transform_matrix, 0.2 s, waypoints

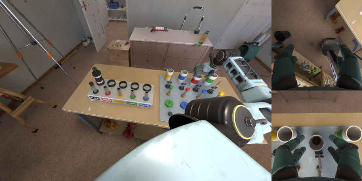R 252 -740 134, 30 -30 -91, -71 -71 0, 62, tips 19 -39 131, 19 39 131, -19 39 131, -19 -39 131. L 442 360 323, 0 0 -100, 0 -100 0, 112, tips 19 66 131, 19 -66 131, -19 -66 131, -19 66 131. Base. Head -35 52. Camera 113 -45 590, 50 -36 -79, -58 -81 0
right matrix: 0.641 -0.708 0.296 0.252 -0.641 -0.706 -0.300 -0.740 0.421 0.003 -0.907 0.134; gripper: 0.062; thumb: 0.019 -0.039 0.131; index: 0.019 0.039 0.131; middle: -0.019 0.039 0.131; ring: -0.019 -0.039 0.131
left matrix: 1.000 0.000 -0.002 0.442 0.000 -1.000 0.000 0.360 -0.002 0.000 -1.000 0.323; gripper: 0.112; thumb: 0.019 0.066 0.131; index: 0.019 -0.066 0.131; middle: -0.019 -0.066 0.131; ring: -0.019 0.066 0.131
base: 0.000 0.000 0.000
head: -0.619 0.906

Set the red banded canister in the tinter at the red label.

right matrix: 0.642 -0.708 0.295 0.252 -0.641 -0.707 -0.299 -0.739 0.420 0.002 -0.907 0.107; gripper: 0.054; thumb: 0.019 -0.034 0.131; index: 0.019 0.035 0.131; middle: -0.019 0.035 0.131; ring: -0.019 -0.035 0.131
left matrix: 1.000 0.000 -0.001 0.442 0.000 -1.000 -0.001 0.360 -0.001 0.001 -1.000 0.324
